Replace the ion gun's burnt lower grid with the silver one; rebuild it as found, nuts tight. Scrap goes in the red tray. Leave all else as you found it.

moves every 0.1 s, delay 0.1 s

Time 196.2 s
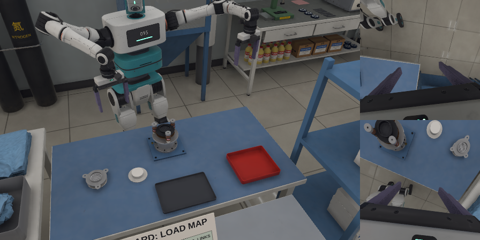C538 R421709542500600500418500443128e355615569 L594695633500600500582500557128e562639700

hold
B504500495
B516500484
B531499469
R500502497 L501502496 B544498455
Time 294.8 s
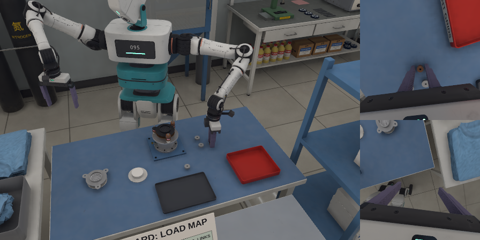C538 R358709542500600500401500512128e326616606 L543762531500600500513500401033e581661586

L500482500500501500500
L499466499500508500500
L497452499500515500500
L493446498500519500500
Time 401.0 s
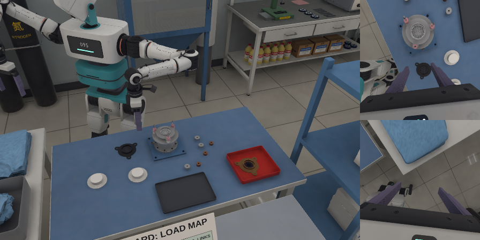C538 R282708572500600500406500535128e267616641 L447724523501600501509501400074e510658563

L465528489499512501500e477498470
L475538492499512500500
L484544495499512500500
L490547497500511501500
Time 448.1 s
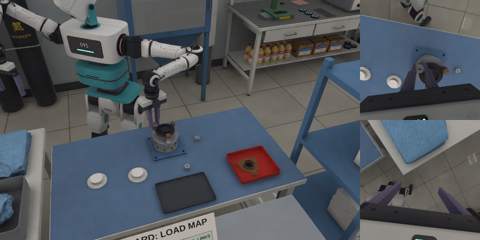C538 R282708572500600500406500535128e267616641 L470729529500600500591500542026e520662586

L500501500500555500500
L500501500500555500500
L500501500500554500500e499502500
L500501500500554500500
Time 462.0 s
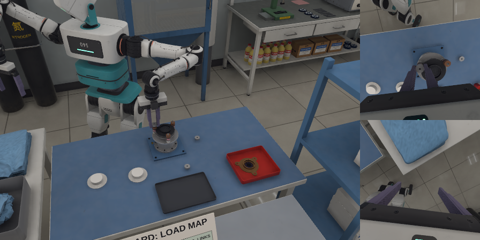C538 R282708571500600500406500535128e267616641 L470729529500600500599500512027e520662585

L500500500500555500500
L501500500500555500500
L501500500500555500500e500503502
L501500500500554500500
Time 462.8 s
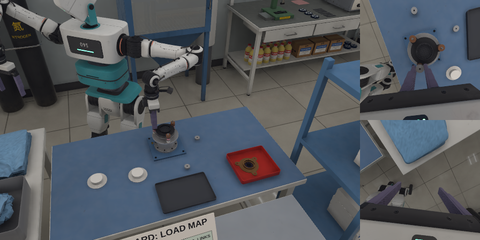C538 R282708572500600500406500535128e267616641 L469729529500600500502500400027e520661586

L501500500500555500500
L501500499500555500500
L501500499500555500500
L501500499500554500500e499502500
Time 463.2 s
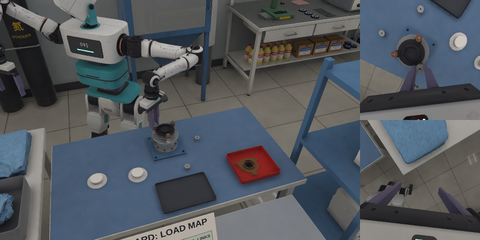C538 R282708572500600500406500535128e267616641 L469729529500600500427500432027e520661586

L501500499500554500500
L501500499500555500500
L501500499500555500500
L501500499500551500500
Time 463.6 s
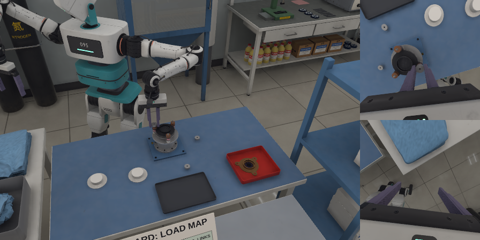C538 R282708572500600500406500535128e267616641 L470729529500600500400500509027e520661586

L500500499500532500500
hold
hold
hold
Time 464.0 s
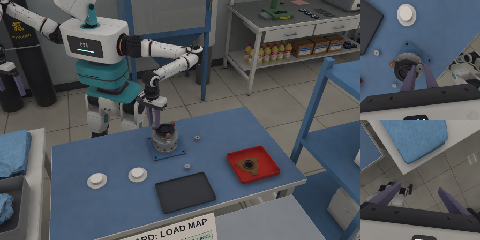C538 R282708572500600500406500535128e267616641 L470729529500600500411500546027e520661585

L500500499500500500510
L500500499500500500509
hold
hold
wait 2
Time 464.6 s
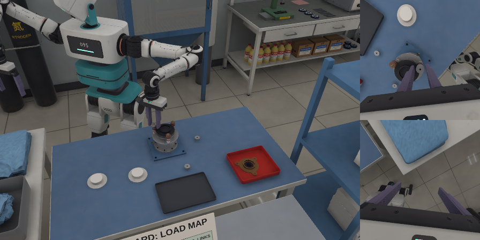C538 R282708571500600500406500535128e267616641 L470729529500600500411500546036e520661585

L500500500500487500500e500504502
L500500500500465500500
L500500500500451500500
L500500500500446500500
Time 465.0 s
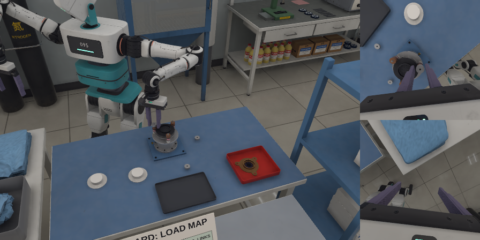C538 R282708572500600500406500535128e267616641 L470729529500600500401500512036e520662585

L500500500500445500500
L500500500500445500500e499502500
L500500500500445500500
L500500500500445500500
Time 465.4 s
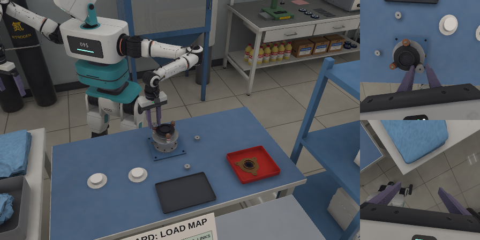C538 R282709572500600500406500535128e267616641 L470729529500600500424500435036e520662586

L500500500500446500500
L500500500500446500500
L500500500500445500500e499503500
L500500500501445500500
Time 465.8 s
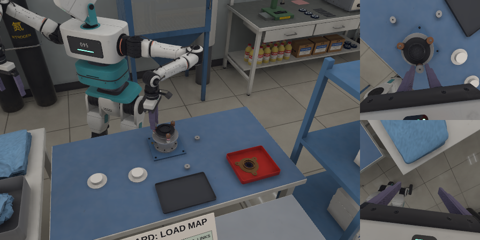C538 R282708572500600500406500535128e267616641 L470729529500600500497500400036e520662586

L500500500500445500500
L500500500500445500500
L500500500500445500500
L500500500500446500500e499502500
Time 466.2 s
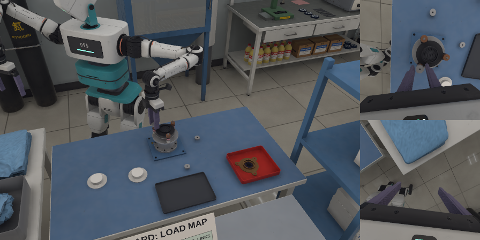C538 R282708572500600500406500535128e267616641 L470729529500600500573500431036e520662586

L500500500500446500500
L500500500500445500500
L500500500501445500500
L500500500500445501500
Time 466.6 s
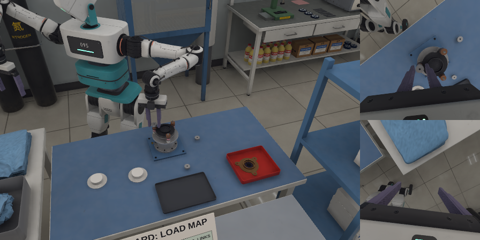C538 R282708572500600500406500535128e267616641 L470729529500600500600500508036e520662585

L500500500500445500500e500502502
L500500500500445500500
L500499499500458500500
L500500500500480500500
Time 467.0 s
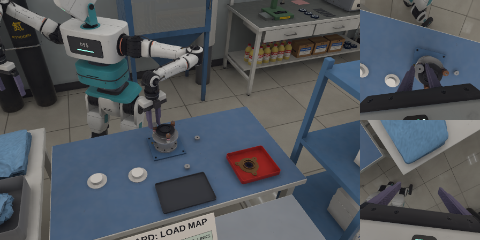C538 R282708571500600500406500535128e267616641 L470729529500600500563500578036e520662585

hold
hold
L500500500500501500464
hold
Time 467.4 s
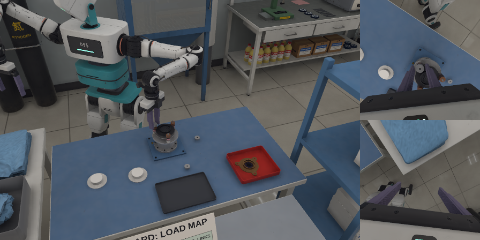C538 R282708572500600500406500535128e267616641 L470729529500600500555500584036e520662585

hold
hold
L500500500500504500500
L500500500500523500500
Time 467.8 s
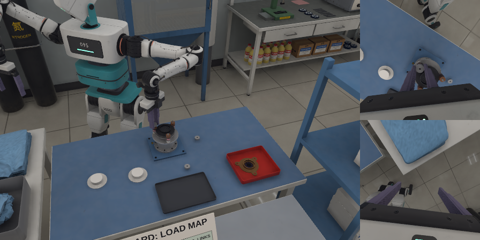C538 R282708572500600500406500535128e267616641 L470729529500600500556500583027e520662585

L500500500500544500500
L500500500500553500500e500503502
L500500500500554500500
L500500500500554500500
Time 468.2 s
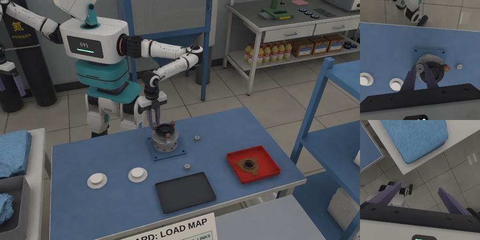C538 R282709572500600500406500535128e267616641 L470729529500600500595500532027e520662585

L500500500500555500500
L500500500500555500500
L501500500500555500500e500502502
L501500500500555500500
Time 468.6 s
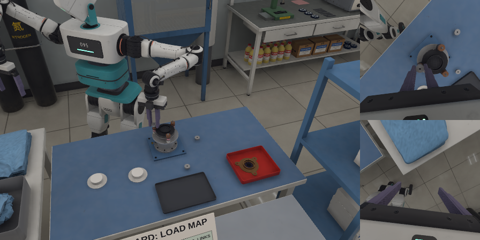C538 R282708572500600500406500535128e267616641 L470729529500600500587500451027e520662585

L501500500500555500500
L501500500500555500500
L501501500500554500500
L501501500500554500500e499503501
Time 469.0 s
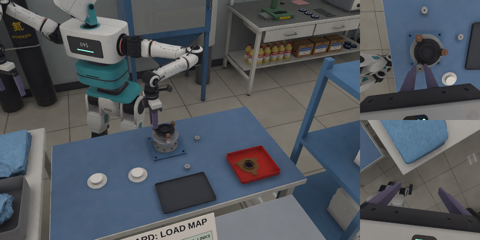C538 R282708572500600500406500535128e267616641 L469729529500600500522500403027e520661586

L501501500500555500500
L501501500500555500500
L501501499500555500500
L501501499500555500500
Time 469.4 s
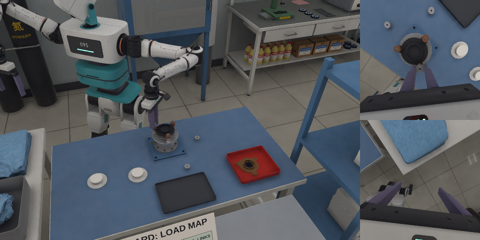C538 R282709572500600500406500535128e267616641 L469729529500600500443500418027e520662586

L501501499500555500500
L501501499500555500500e499503500
L501501499500554500500
L501501499500555500500
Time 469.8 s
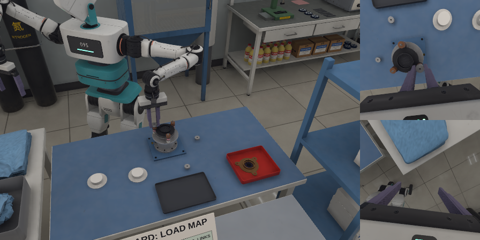C538 R282709572500600500406500535128e267616641 L470729529500600500401500487027e520662586

L500501500500552500500
L501501500500532500500
hold
hold
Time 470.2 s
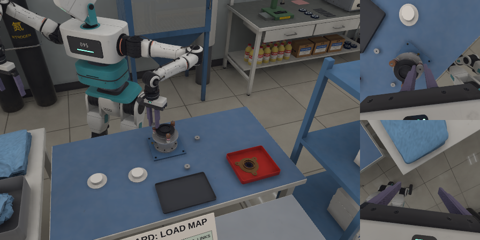C538 R282708572500600500406500535128e267616641 L470729529500600500410500544025e520661585

hold
L501501500500501500511
hold
hold
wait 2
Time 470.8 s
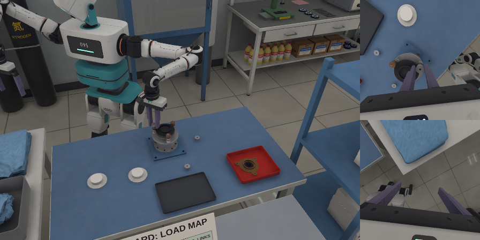C538 R282708572500600500406500535128e267616641 L470730529500600500411500545036e520661585

hold
L499499500500489500500
L500499500500468500500
L500500500500453500500e499503501
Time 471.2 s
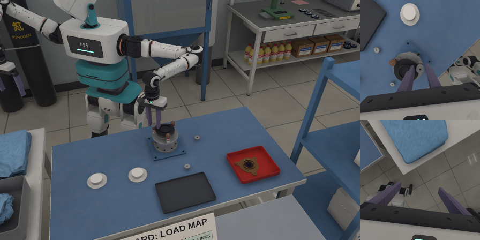C538 R282708572500600500406500535128e267616641 L470729529500600500403500524036e520661585

L500501501500449500500
L500500500500449500500
L500500500500449499500
L500500499500449499500
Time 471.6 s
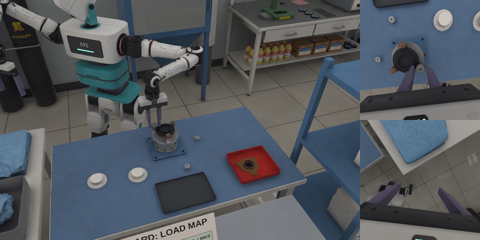C538 R282708572500600500406500535128e267616641 L470730529500600500414500449036e520662586

L500500500500449500500
L500500500500460500500e500502501
L500500500500481500500
hold
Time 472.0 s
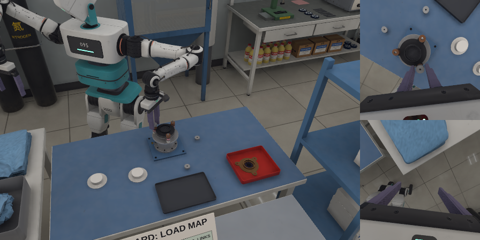C538 R282709572500600500406500535128e267616641 L470730529500600500454500411036e520662585

hold
L500500500500500500464
hold
hold
hold
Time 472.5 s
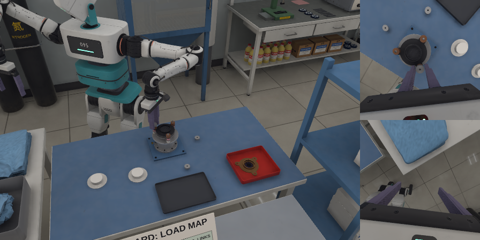C538 R282708572500600500406500535128e267616641 L470730529500600500455500411025e520662585

L500500500500504500500
L500500500500522500500
L500500500500539500500
L500500500500531500500
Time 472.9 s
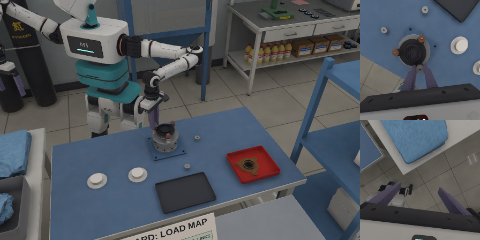C538 R282708572500600500406500535128e267616641 L470730529500600500437500422025e520662585

hold
hold
L500500501500503500500
hold
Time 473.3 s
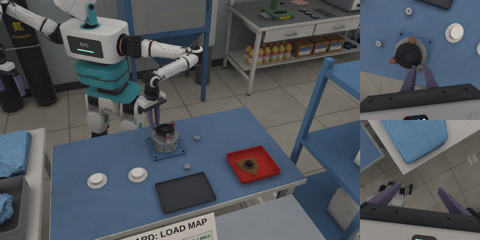C538 R282708571500600500406500535128e267616641 L470730529500600500425500434026e520661585

L500500501500502500518
hold
hold
hold
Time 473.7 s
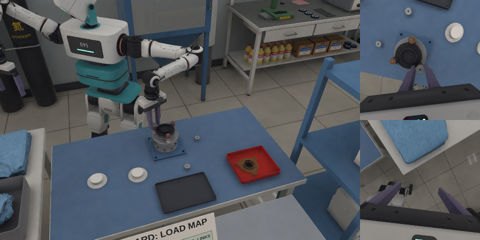C538 R282708572500600500406500535128e267616641 L470730529500600500424500435044e520661586

L500498499
L500491499
L502484498500497500500
L513482487500480500500
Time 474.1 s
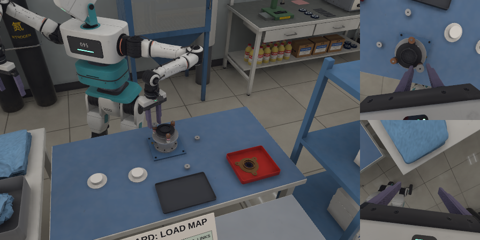C538 R282708572500600500406500535128e267616641 L470726529500600500425500434044e520661586

L526485473500462500500
L534492466500453500500e496500491
L538498464500451500500e497500489
L538499463500452500500e496498485
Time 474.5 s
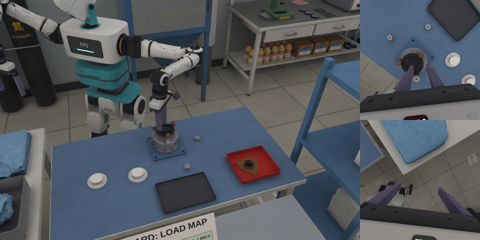C538 R282708571500600500406500535128e267616641 L484722515500600500481500402044e519661582

L538501463500452500500
L537503463500452499500
L537507464499451499500
L533520467499451499500
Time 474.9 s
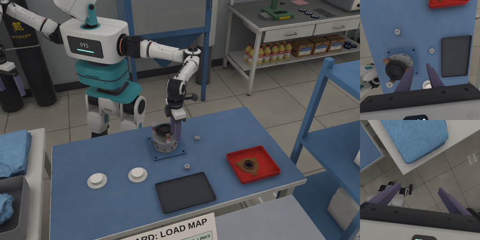C538 R282708572500600500406500535128e267616641 L501723499499600501553501415044e515659573

L527533473500452499500
L519543481500452499500
L513550487499452498500e493503485
L508551493499453498500e493504487
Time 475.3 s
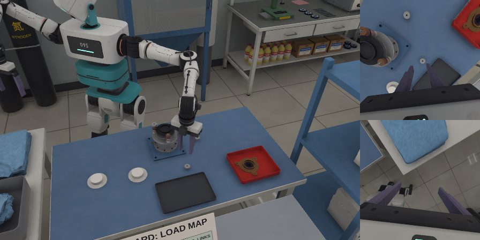C538 R282708571500600500406500535128e267616641 L510741490500600501596501473044e511660564

L503547497499458499500e493505488
L501533499499474500500
L500518499
L500508500
